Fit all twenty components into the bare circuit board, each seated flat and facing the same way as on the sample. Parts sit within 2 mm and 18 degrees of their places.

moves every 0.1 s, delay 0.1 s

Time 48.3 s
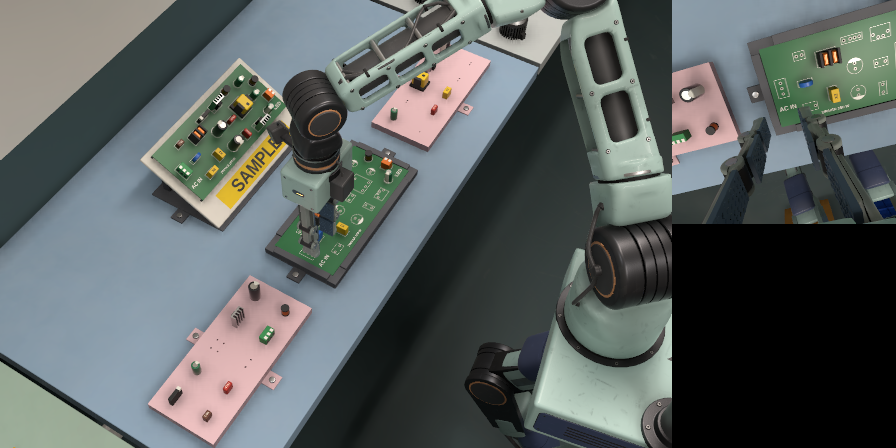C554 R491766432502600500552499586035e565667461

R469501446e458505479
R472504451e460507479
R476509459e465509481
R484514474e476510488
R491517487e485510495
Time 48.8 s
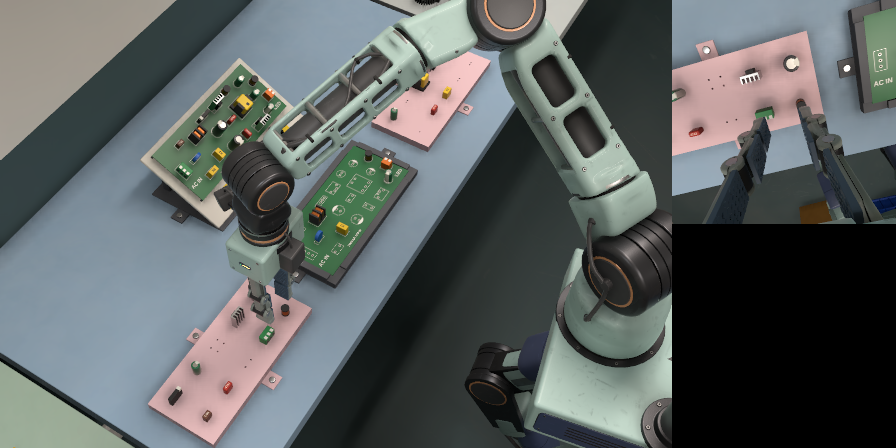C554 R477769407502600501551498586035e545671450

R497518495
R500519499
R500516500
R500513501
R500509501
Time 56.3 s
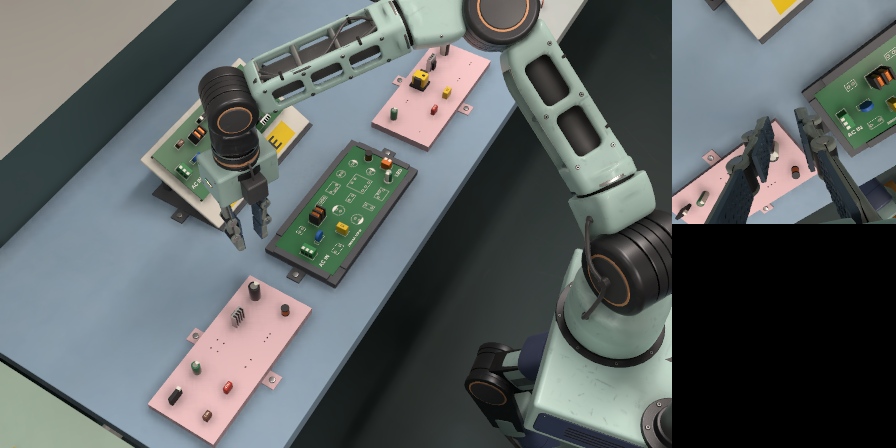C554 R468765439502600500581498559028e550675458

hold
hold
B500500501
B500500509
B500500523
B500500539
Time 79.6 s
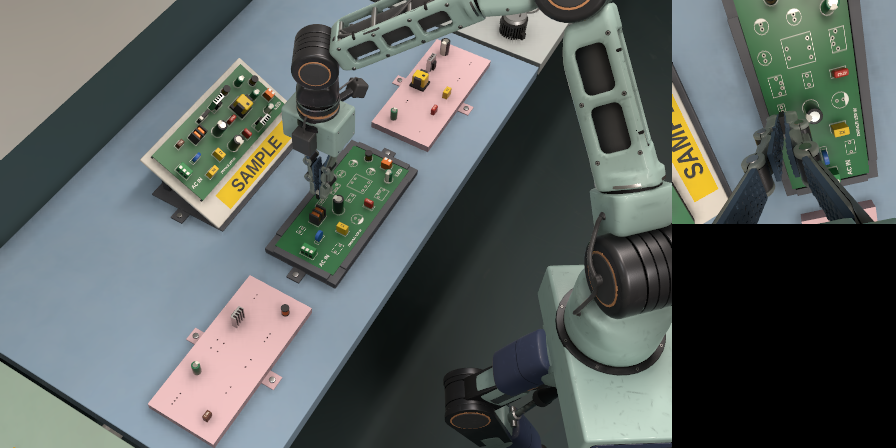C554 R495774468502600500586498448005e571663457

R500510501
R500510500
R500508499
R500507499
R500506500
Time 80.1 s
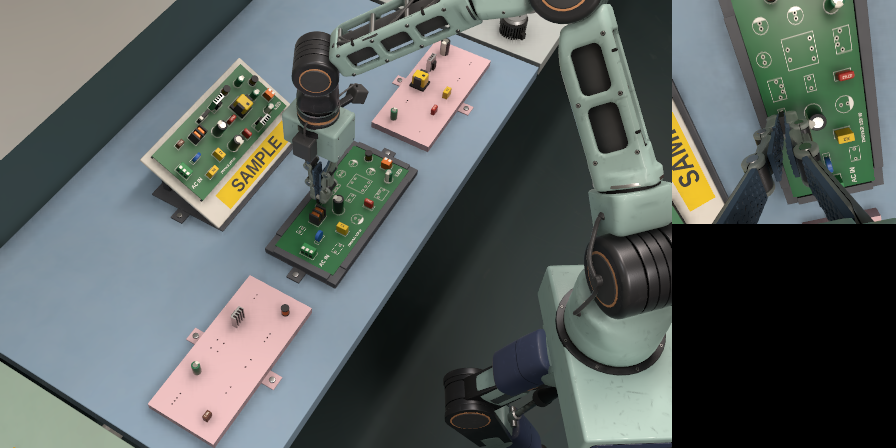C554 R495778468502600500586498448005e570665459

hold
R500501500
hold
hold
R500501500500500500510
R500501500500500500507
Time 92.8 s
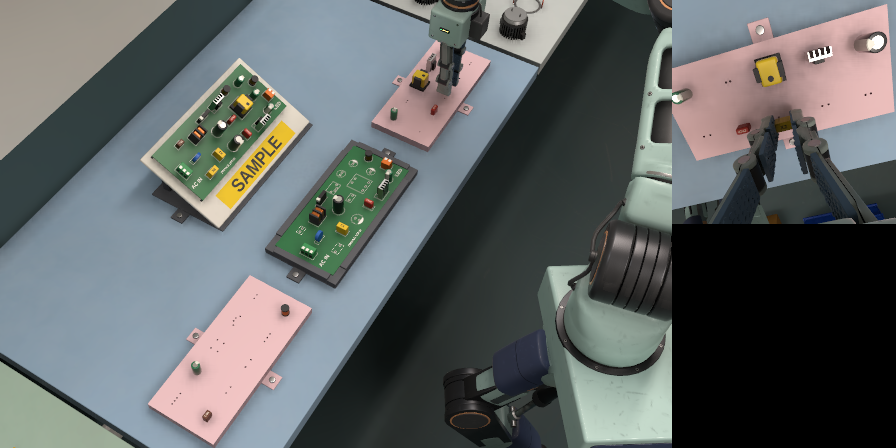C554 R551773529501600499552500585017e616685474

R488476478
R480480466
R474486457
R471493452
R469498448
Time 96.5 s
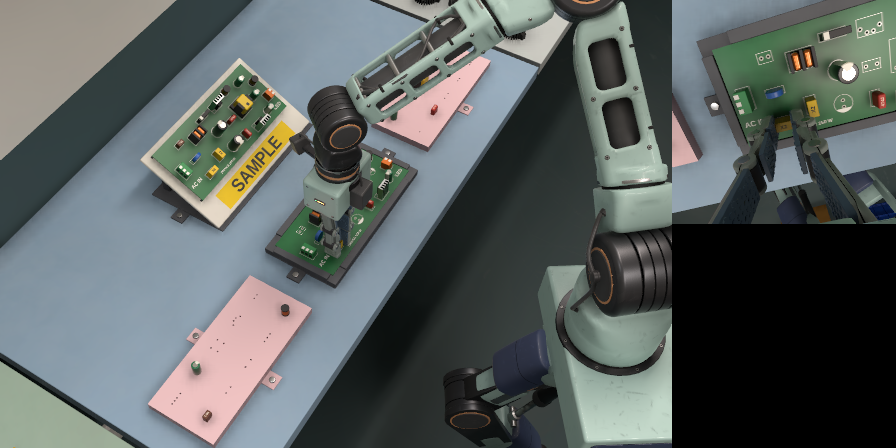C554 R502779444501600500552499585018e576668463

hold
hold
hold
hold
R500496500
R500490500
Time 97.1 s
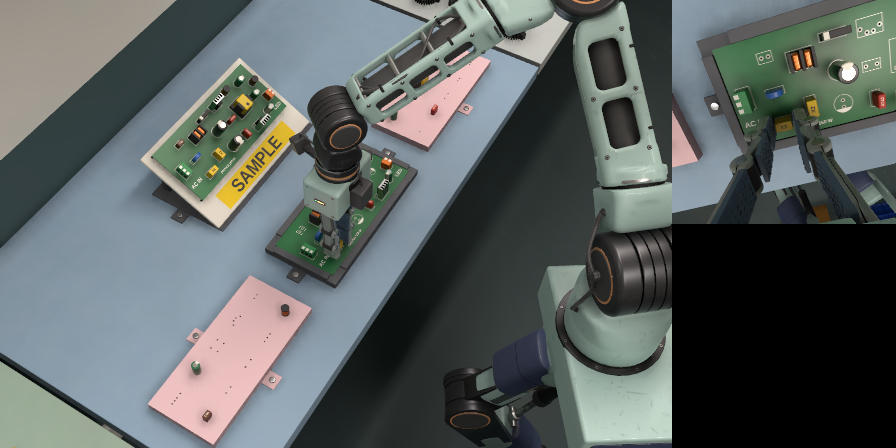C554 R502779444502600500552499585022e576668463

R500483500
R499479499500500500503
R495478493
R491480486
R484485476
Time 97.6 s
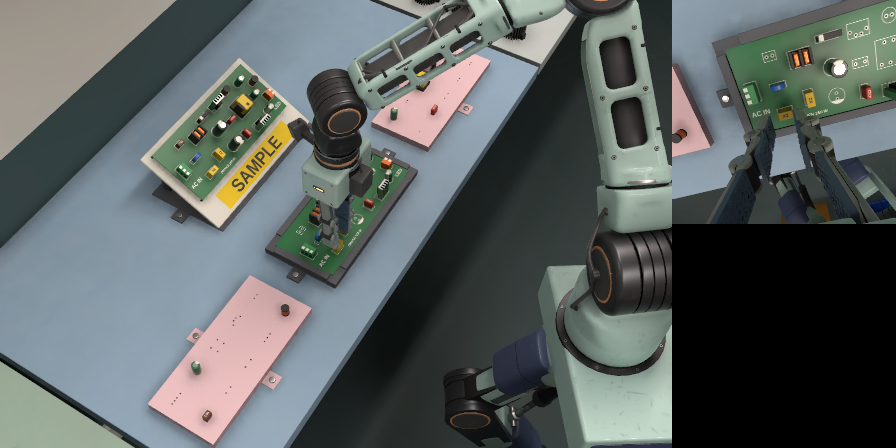C554 R501769442501600500552500585025e578663459

R478492469
R474498462
R472501458
R474505460
R478509467
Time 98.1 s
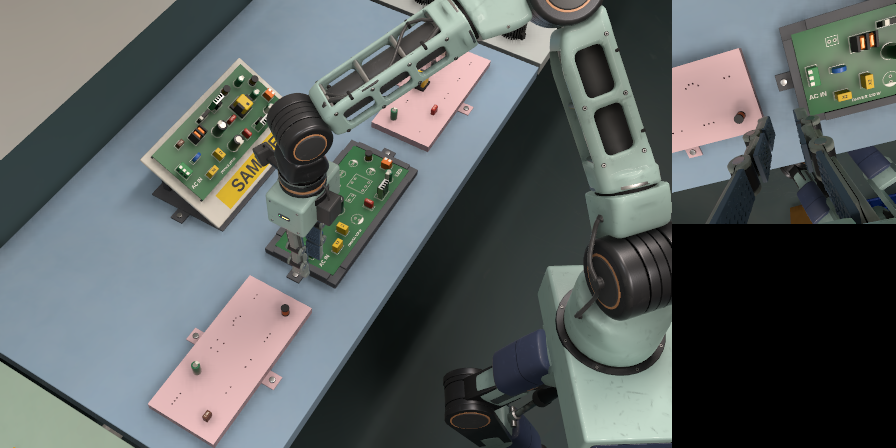C554 R488766423502600500552499585025e560664452

R485513479500500501500
R492517489
R497519496
R500518499
R500516500
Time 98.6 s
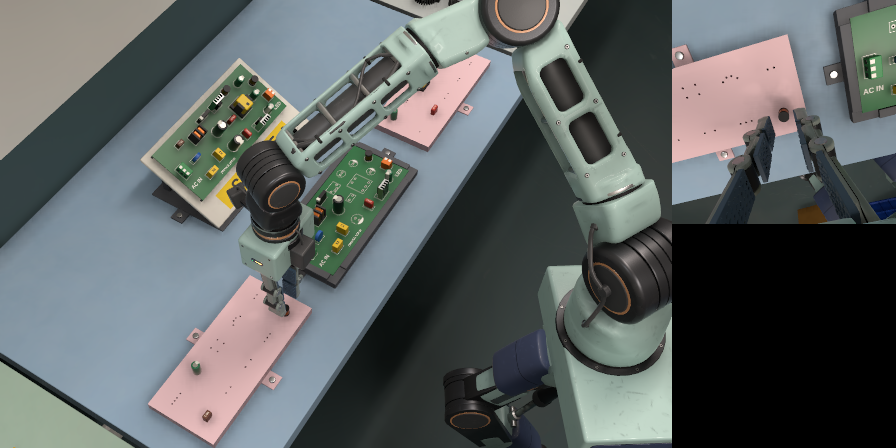C554 R482775415502600501552499585025e552669451

R500514501
R500508500
R501504500
hold
hold
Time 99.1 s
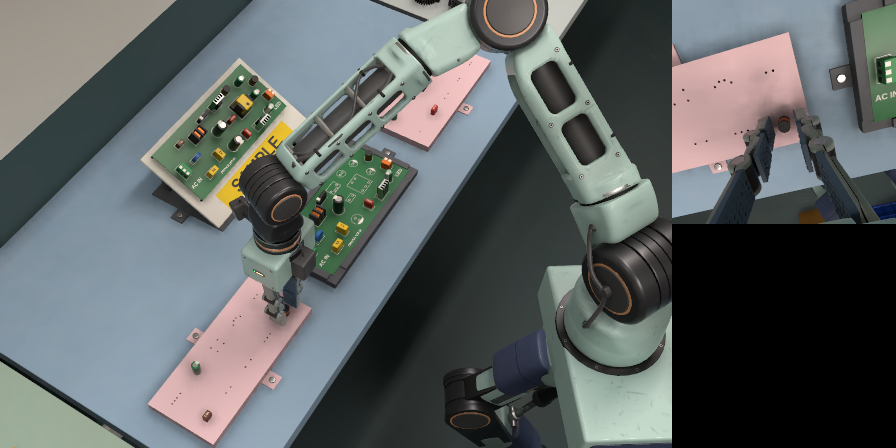C554 R482780415501600500552499585025e550670451

hold
R500500500500500500482
hold
hold
hold
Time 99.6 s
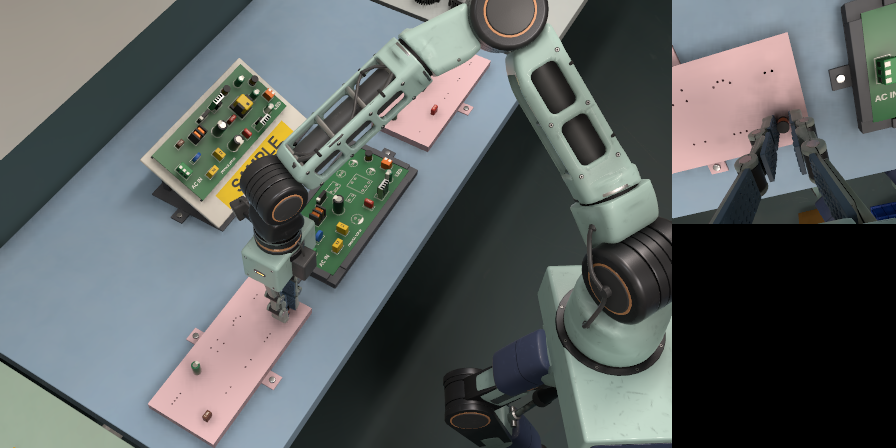C554 R482780415501600500552499585012e550670452

hold
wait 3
R500495500
R500489500
R501482501
R501477504
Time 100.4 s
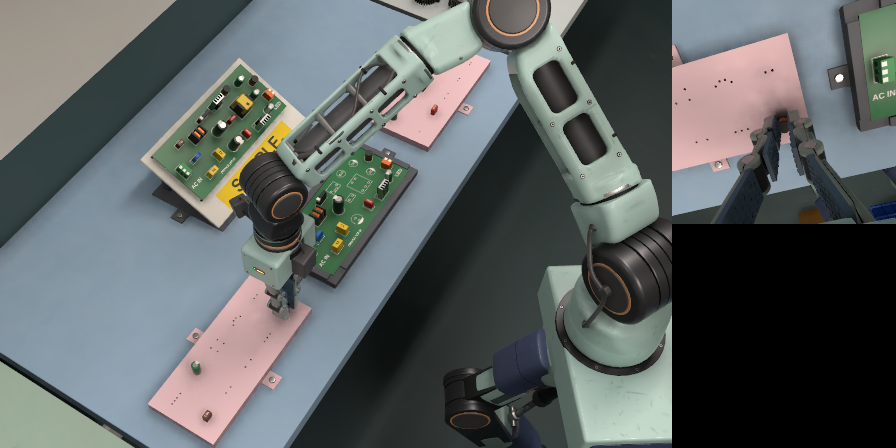C554 R482777415501600500552499585012e552668451

R504475513
R507476524
R511481537
R515487548e530499516
R517493555e531503519
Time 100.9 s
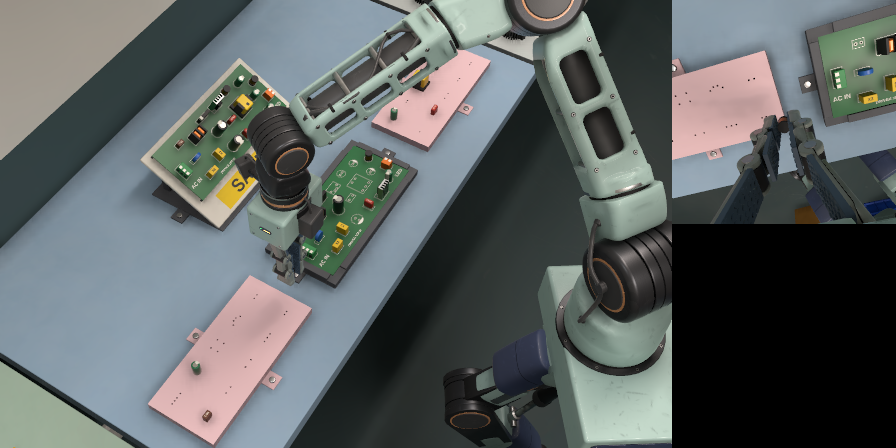C554 R486765428501600500552499585012e565664455

R518498558
R518500558
R519501560
R518501559
R517501557
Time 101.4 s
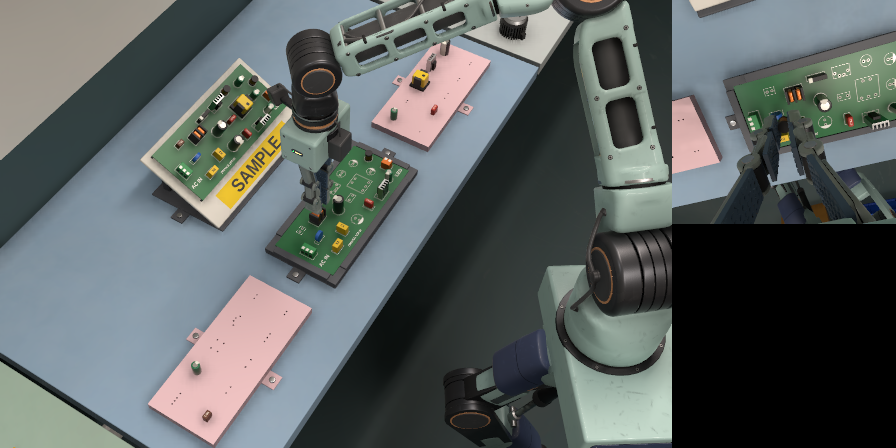C554 R496763460501600499552500585012e580668464

R516504552
R513507543
R509511529
R505513514
R502514505
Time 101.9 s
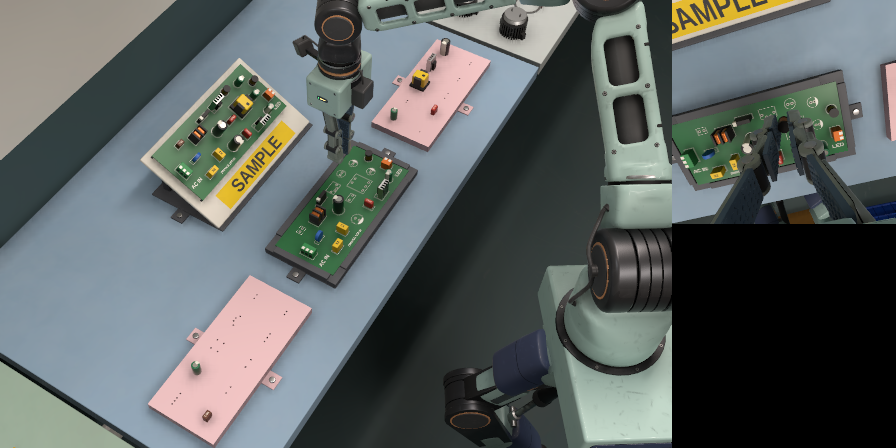C554 R503767482501600499552500585012e585674469

R500514501
R499512500
R500510499
R500506500
R500503500
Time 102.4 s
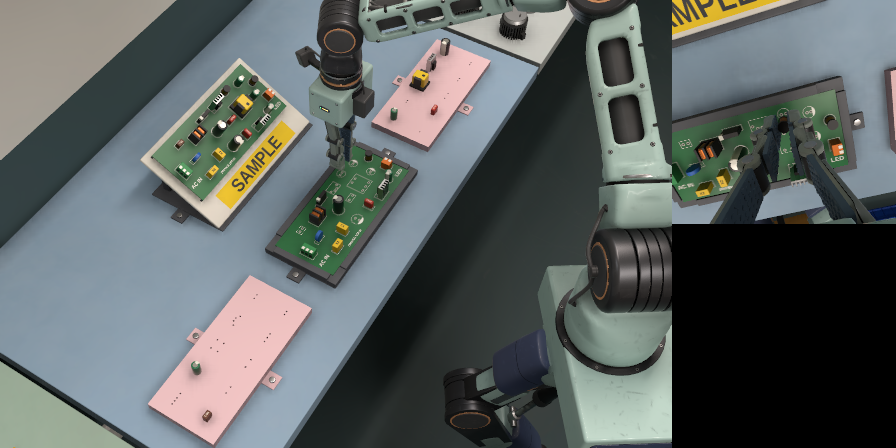C554 R503774483501600500552500585012e585676471

hold
hold
hold
R500504500
R500509500
R500510500
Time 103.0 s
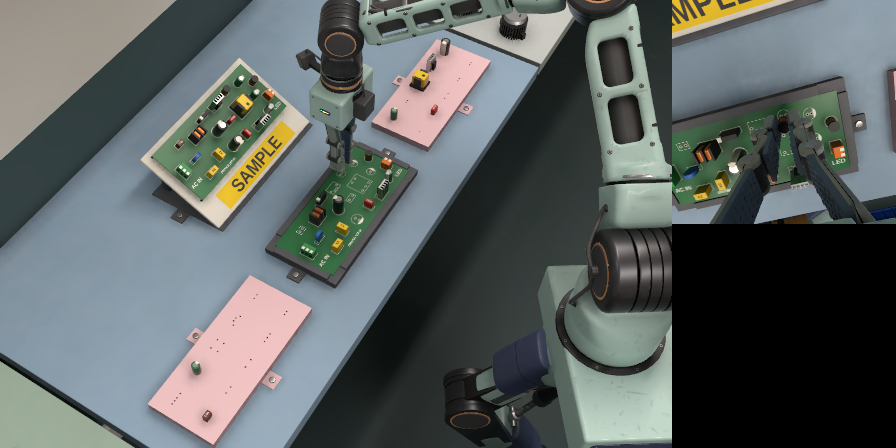C554 R503775483501600500552500585012e584677471

R500508500
R500507500
R500506500
R500503500
hold
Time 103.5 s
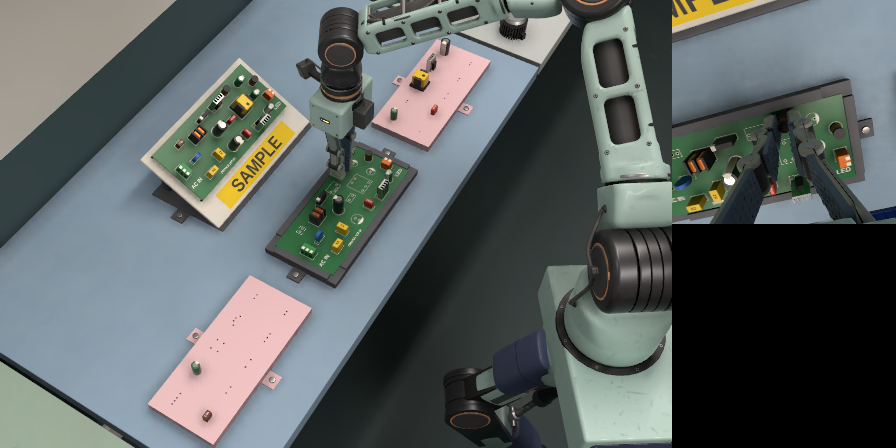C554 R503779483501600500552500585012e584678472

hold
R500501500500500500510
R500501500500500500505
hold
hold
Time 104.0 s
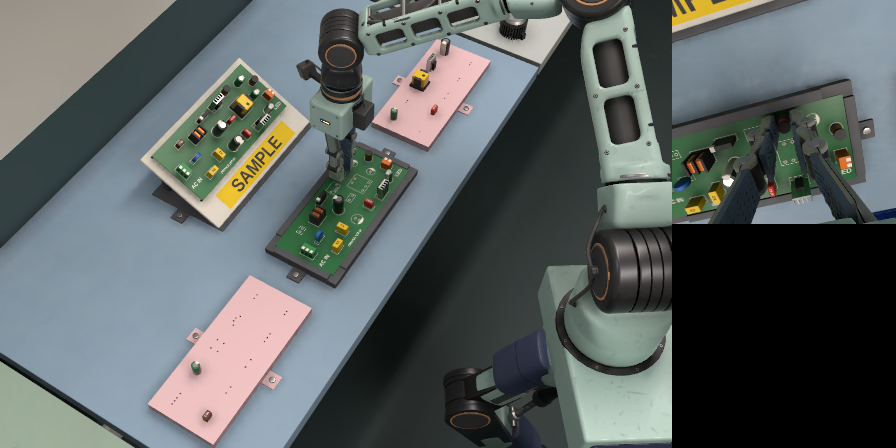C554 R503780483501600500552500585017e584678472

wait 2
R500495500
R500489500
R500483500
R501479502
R505477508
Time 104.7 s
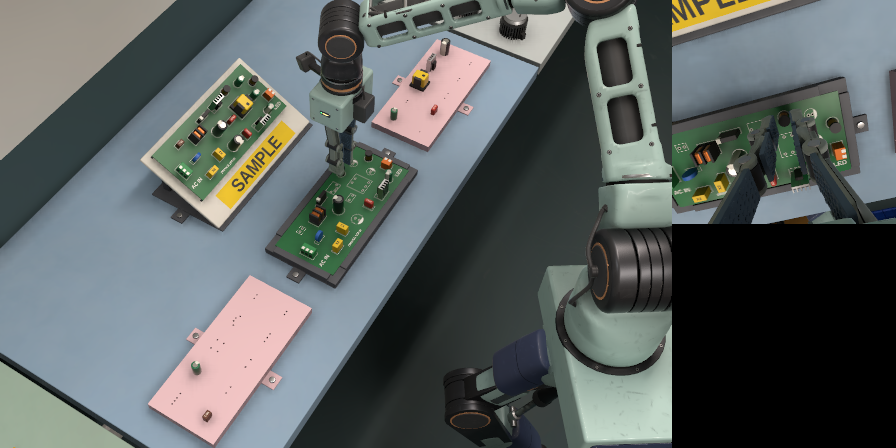C554 R504773483501600500552500585017e585675470

R510479515500500500524
R518486525
R524492535
R529497542
R532499547
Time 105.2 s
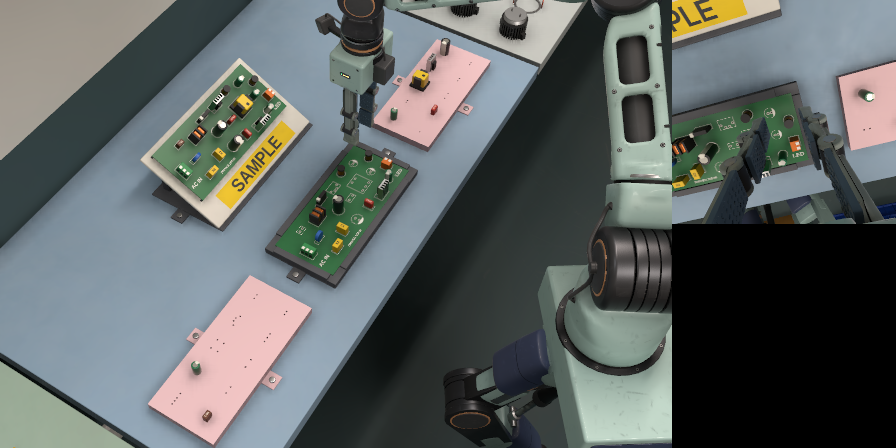C554 R514766499501600500552500585041e594675471

R533500549
R533500549
R533501548
R533501548
R530505544
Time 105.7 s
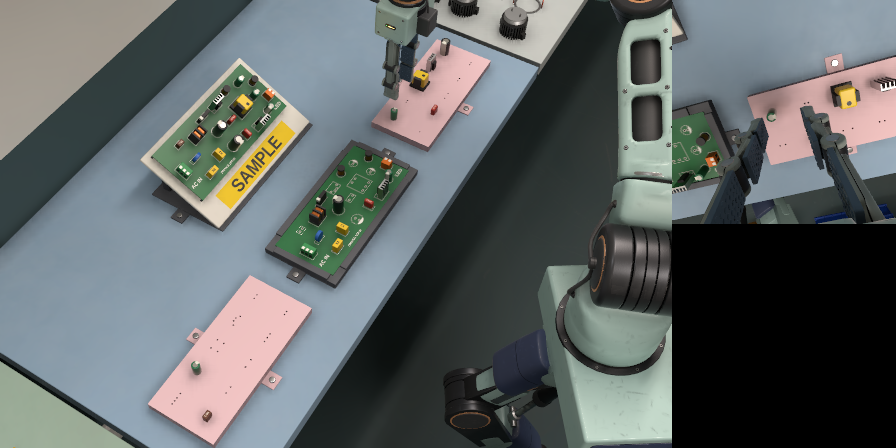C554 R532766525501600499552501585041e602682475

R525509537
R515513523
R507515512
R502517505
R501517501
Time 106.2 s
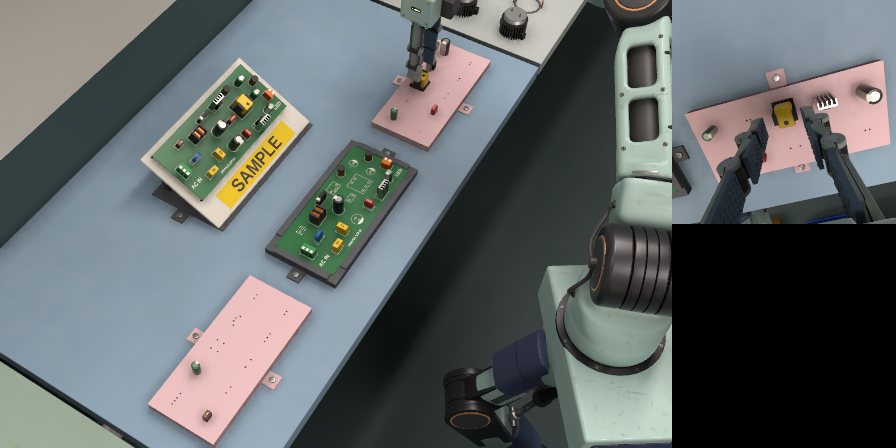C554 R540773537501600499552501585041e603689478

R500516500
R500513500
R499508499
hold
R500500500
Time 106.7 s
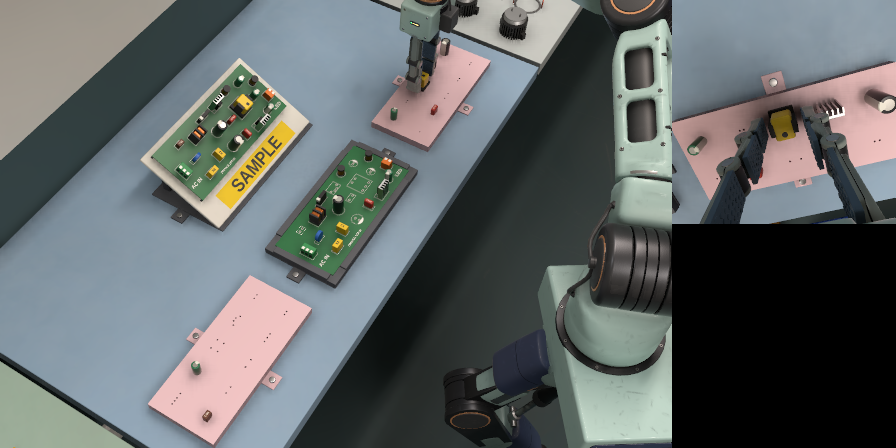C554 R540779537501600499552500585041e603691479

hold
hold
hold
R500500500500500500479
hold
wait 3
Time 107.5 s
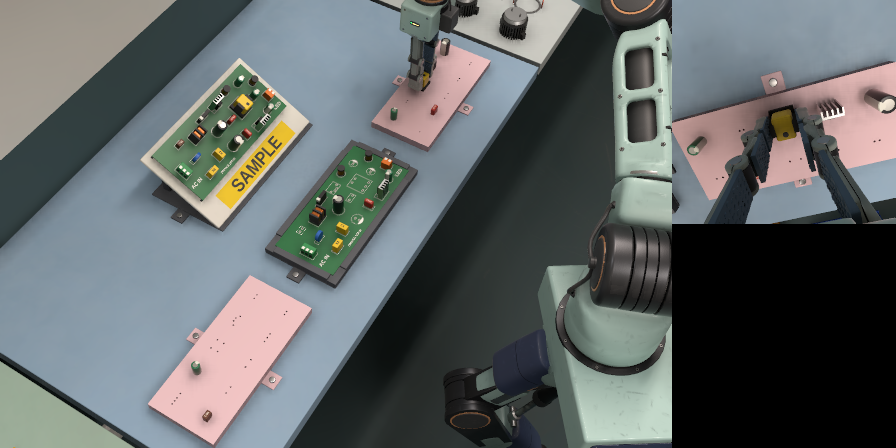C554 R540779537501600499552500585028e603691479

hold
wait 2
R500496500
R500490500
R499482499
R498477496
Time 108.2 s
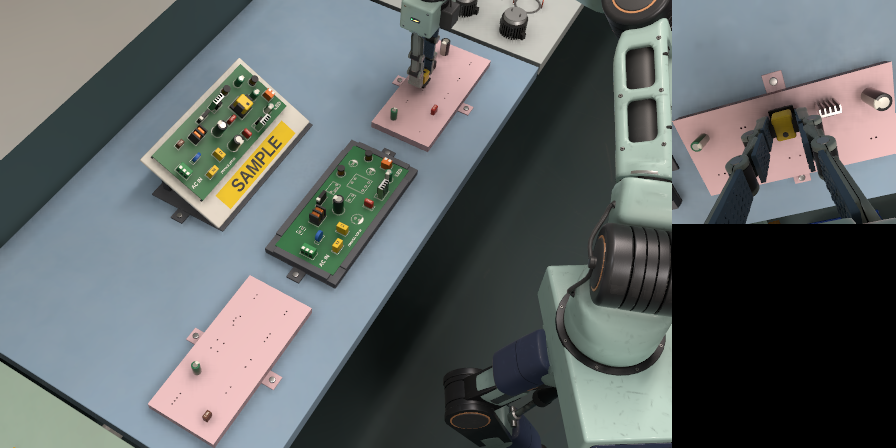C554 R540774537501600500552500585028e603689478

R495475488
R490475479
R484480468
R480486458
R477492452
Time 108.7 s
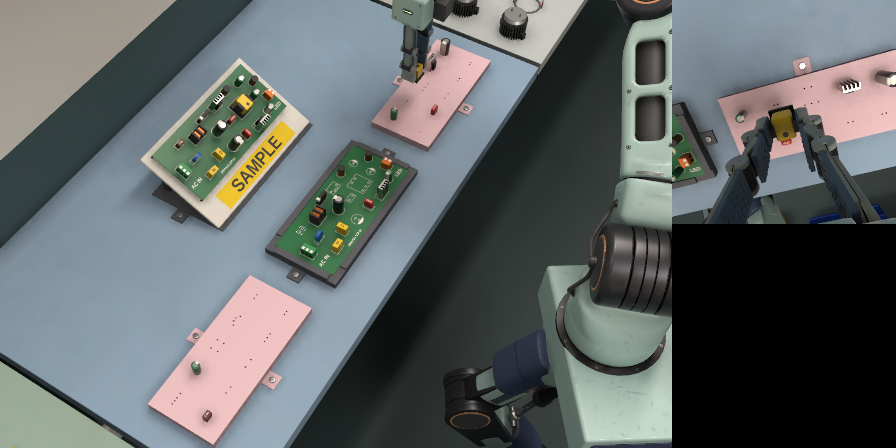C554 R533763523501600500552499585028e604679473

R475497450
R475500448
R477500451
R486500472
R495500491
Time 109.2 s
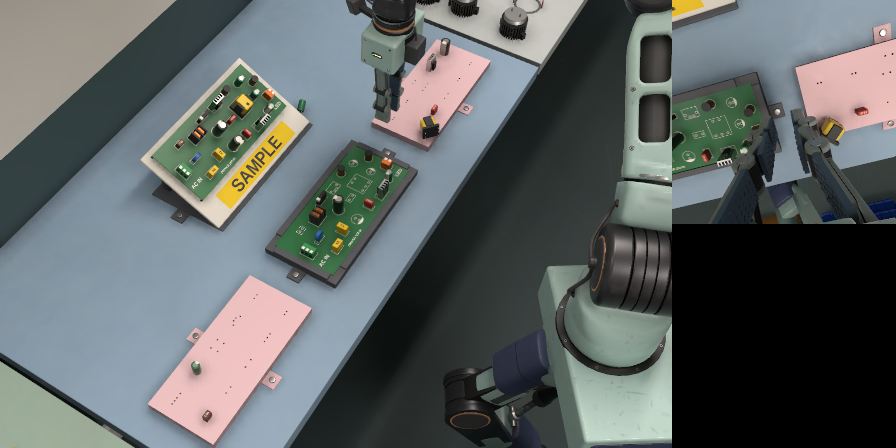C554 R522762499501600501552499585020e600671468

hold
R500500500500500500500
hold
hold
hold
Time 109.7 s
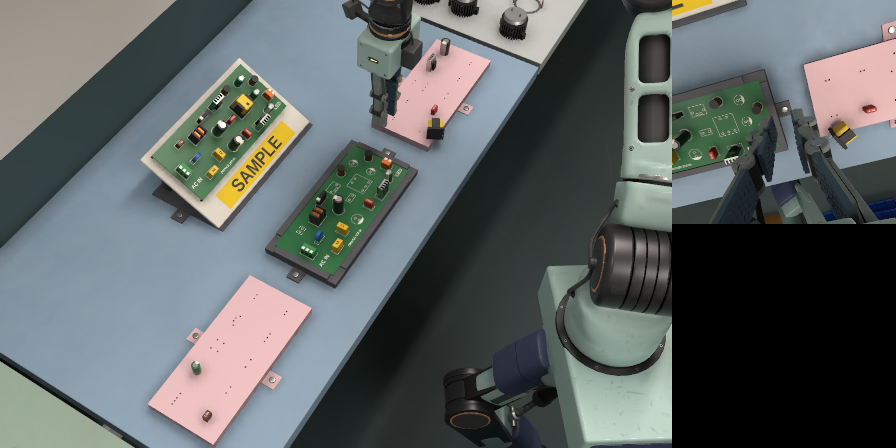C554 R521762499501600501552499585020e600671468

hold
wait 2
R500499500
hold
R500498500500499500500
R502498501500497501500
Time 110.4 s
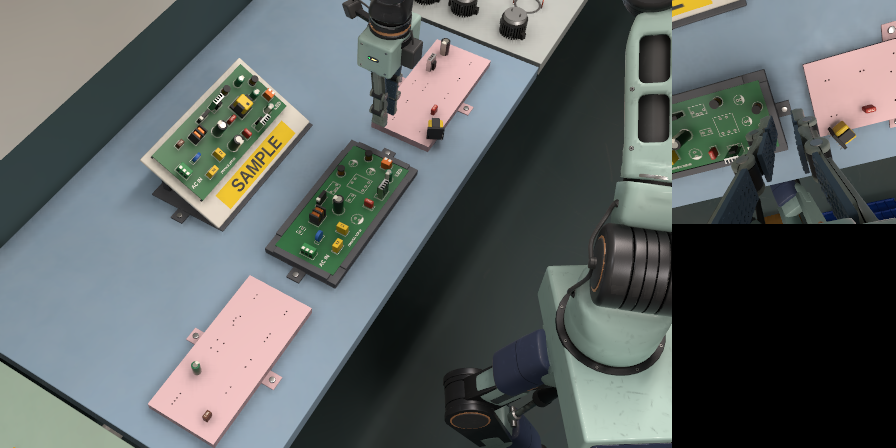C554 R521762499501600500552499586020e600671468

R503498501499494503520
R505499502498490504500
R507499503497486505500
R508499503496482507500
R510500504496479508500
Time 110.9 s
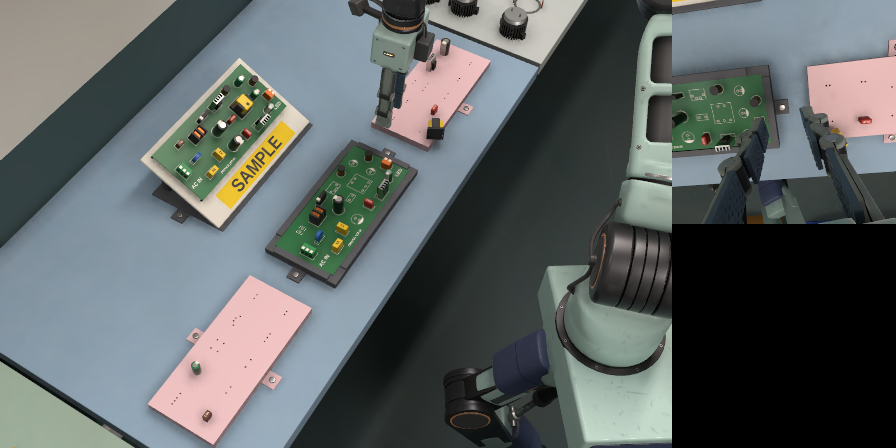C554 R524761500493600495531507595040e609675470

R511501505496477509500
R512501505495475509500
R512501505494473510500
R512501506494471511500
R513501507494470511500
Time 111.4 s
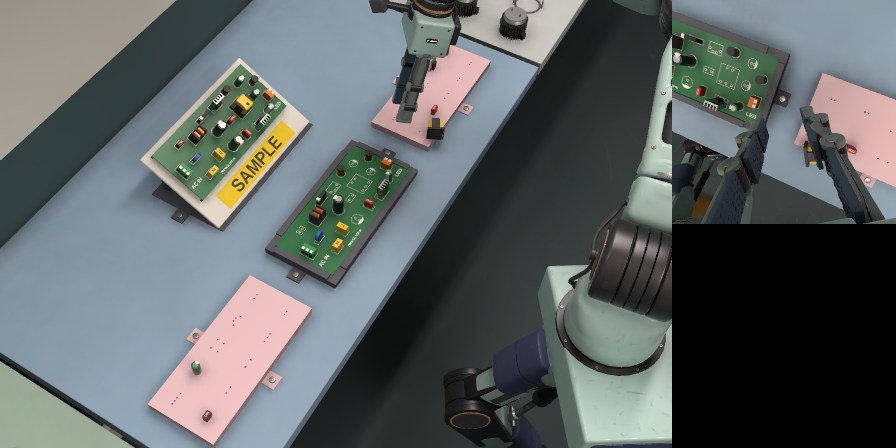C554 R531761502480596479481518597040e621689475

R513501506494469511500e503524509
R513502506494469511500e495514507
R512502506494470511500e488507506
R511502506494470511500e481502506
R511501506494471511500e476500506
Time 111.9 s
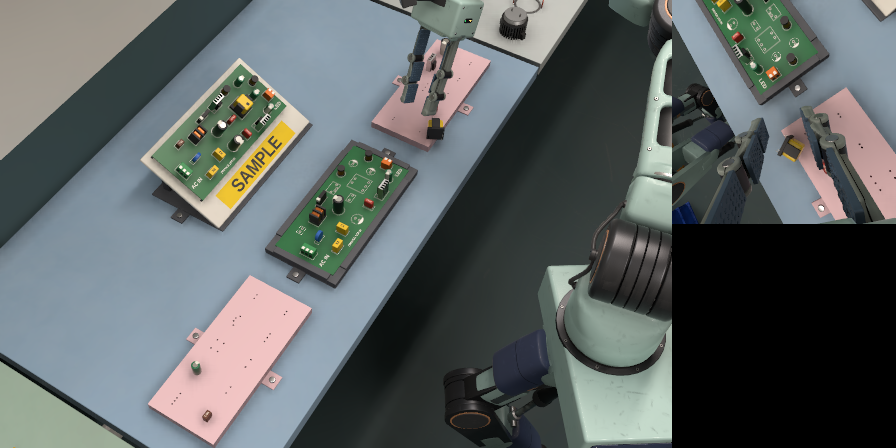C554 R538762506479587455428517567040e617697479

R510501505495472510500e473500506
R509501505495473510500e470500505
R508502504496475509500e470501505
R507502504497478508500e473504505
R506505503497481506500e478509504
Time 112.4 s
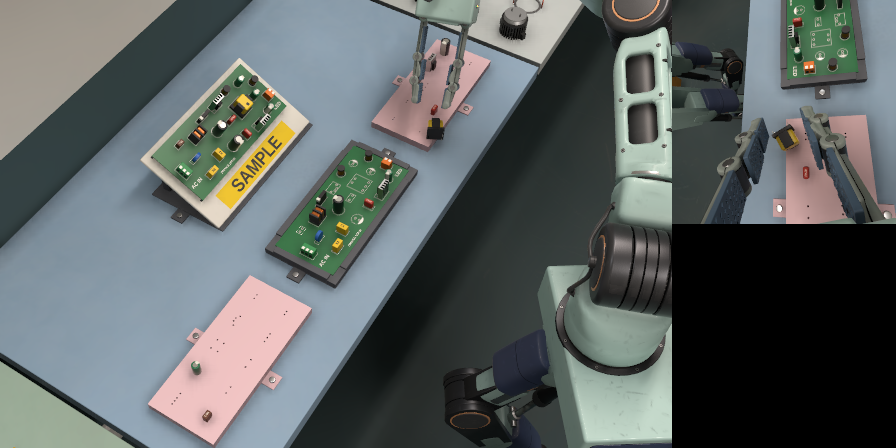C554 R543762509489578439403505524040e602698482

R506508502497484505500e480511505
R504511502498488504500e485509503
R502512501499492503500e489506502
R502513500499495501500
R501513500
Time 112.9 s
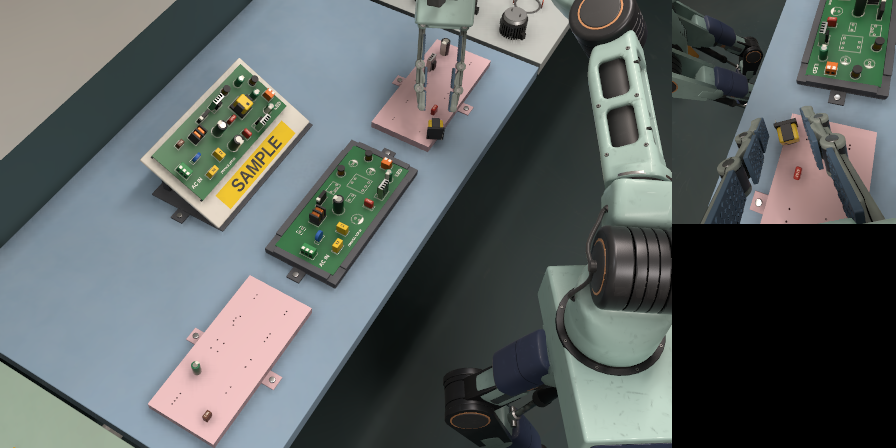C554 R545768509497575434400499504040e595703483

R500512501
R500511501
R500508500
R500505500
hold
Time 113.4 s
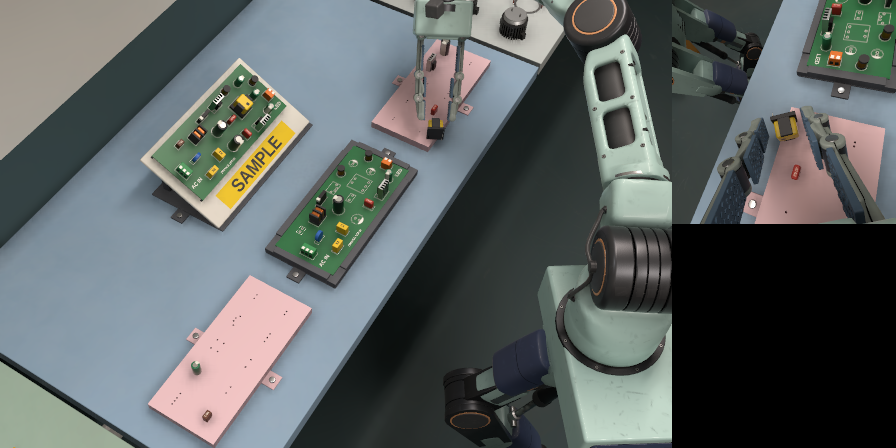C554 R545773509497575434400499503040e595706484

R500501500
hold
hold
R500503500
R500506501
R500508501
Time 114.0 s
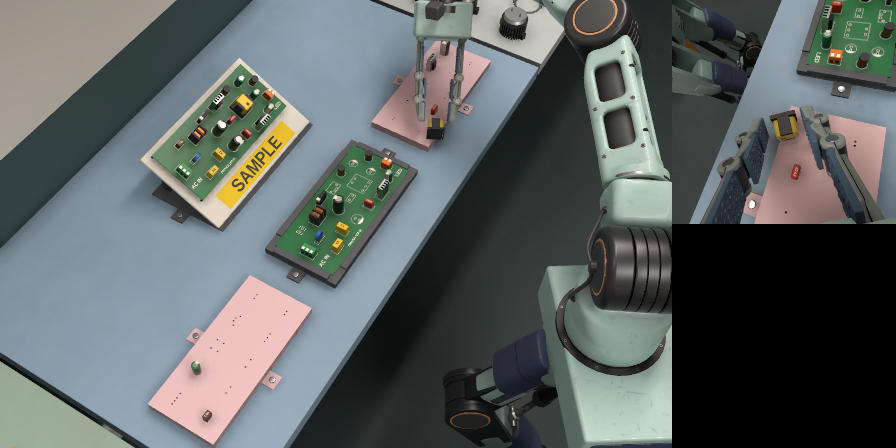C554 R545774509497575434400499503040e595706484

R500509500
R500509500
R500508500
R500506500
R500504500
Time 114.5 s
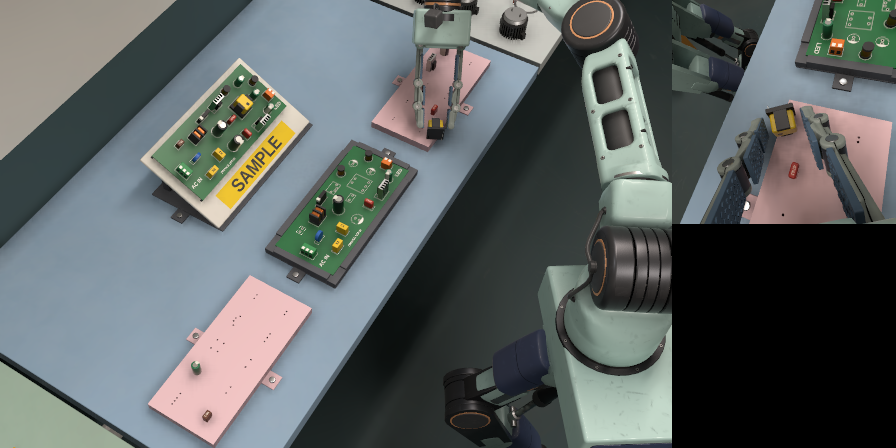C554 R545779510497575434400499503040e595709485

hold
R500501500
R500500500500500500477
hold
hold
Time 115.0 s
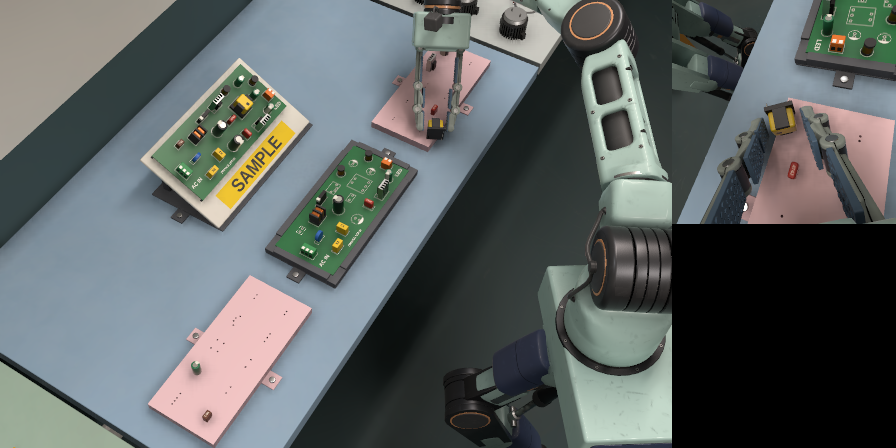C554 R545779510497575434400499503033e595709485

hold
hold
hold
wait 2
R500498500
R500494500
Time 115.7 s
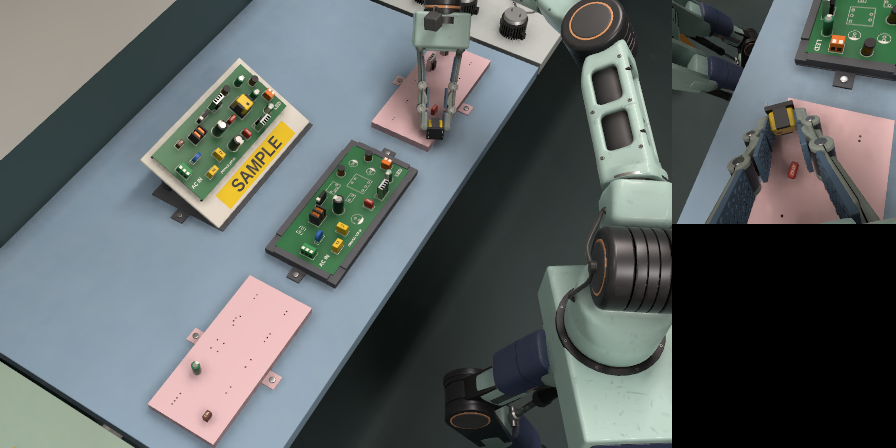C554 R545779510497575434400499503025e595709485

R500489500
R500486501501501500500
R500484502504501499500
R500483503507502498500
R499483506510503497500
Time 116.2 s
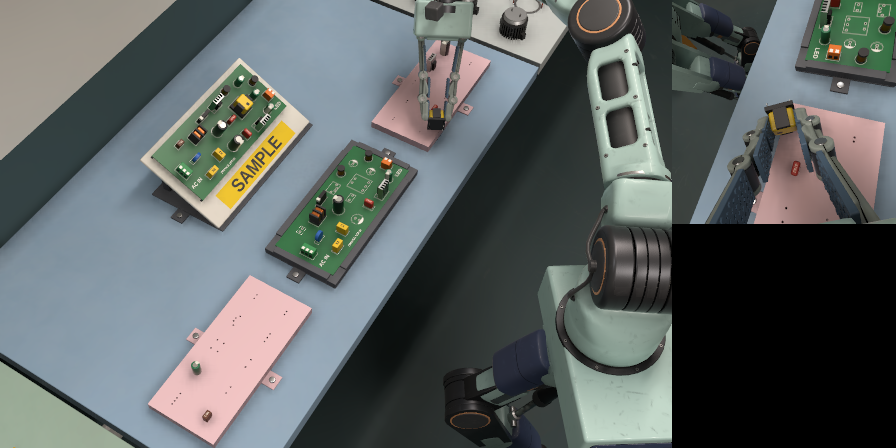C554 R545772511497579438400500505025e597702483

R498485508514504496500
R498490510518505495500e509462486
R497494512521505494500
R497496513524506493500
R496497514526507492500
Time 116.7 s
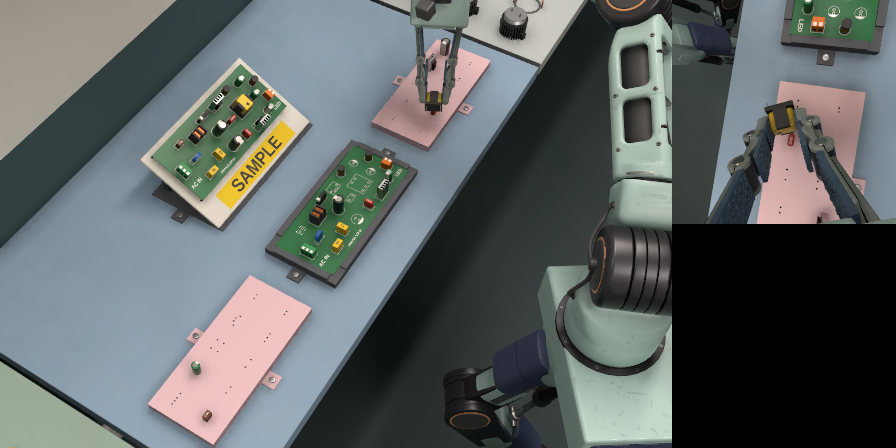C554 R543767516503595470402508516025e601683475

R496498514527507492500
R495499515528507492500
R495499515528507492500
R495500514528508492500e482478483
R495501514527507492500e482490492
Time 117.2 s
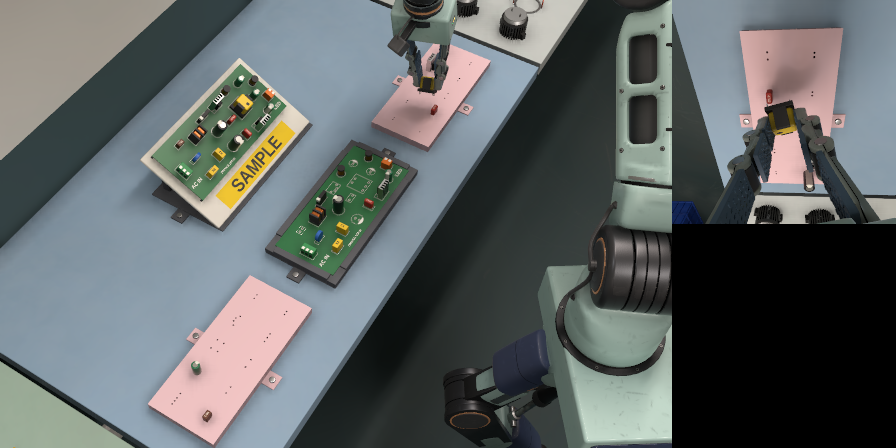C554 R541767524518596520407510534025e595666464

R496502515526507492500e482501500
R496503514524507492500e483510507
R496504513523506493500e482516512
R496504512520505494500e483518513
R498505510516505495500e484520513
